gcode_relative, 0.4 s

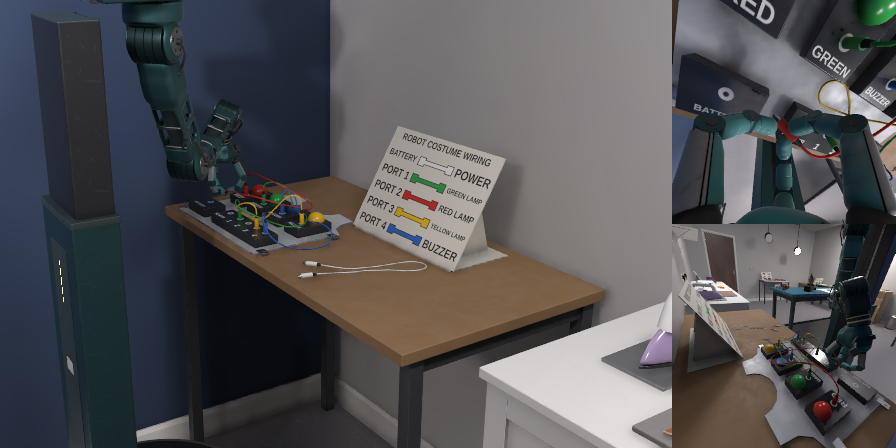R 372 295 71, 1 -15 -99, 3 -99 15, 14, tips 0 -18 136, 13 7 136, -12 7 136. Base. Camera -655 -1921 825, 50 80 -33, 85 -53 0

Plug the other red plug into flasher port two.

G91 G1 X-2.5 Y1.7 Z-19.2 A0.0 B0.0 C0.0 S0.3
M100 (thumb) 0.0 3.0 -1.9
M100 (index) -3.0 -2.0 -3.0
M100 (middle) 2.6 -2.8 -2.4
